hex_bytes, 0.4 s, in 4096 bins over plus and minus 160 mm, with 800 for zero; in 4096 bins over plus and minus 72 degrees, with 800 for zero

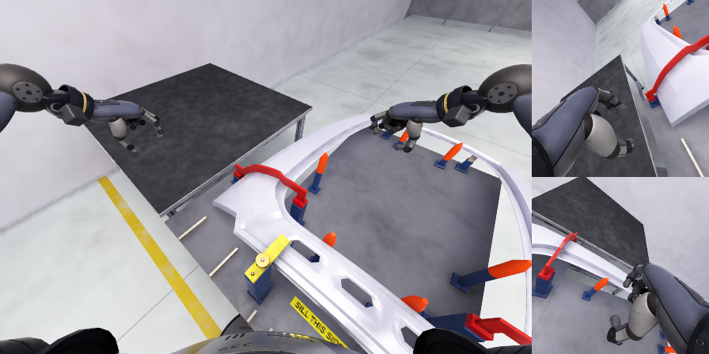R 320 336 406, -5 100 7, -58 -9 81, 34, tips 15 13 109, 15 81 110, 7 43 74, -10 40 66, -21 39 60. L -320 335 408, 6 99 8, -57 10 -81, 52, tips 15 -14 124, 24 -80 125, 6 -80 125, -10 -40 66, -22 -39 60. Base. Head 0 50. Camera 760, 0 77 64, 100 0 0

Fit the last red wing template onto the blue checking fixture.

800800800800800800A498008008008008008008008008008008008008008008007FD8017FF800800800768800800800800800800800800800800800800800800800800800800800800
